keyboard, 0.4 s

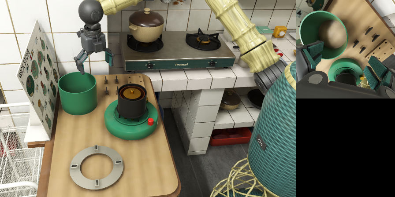R -176 617 941, 1 100 -1, 83 0 55, 112. Camera 800, 4 63 78, 100 -6 0

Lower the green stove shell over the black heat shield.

> a8 f15 w7
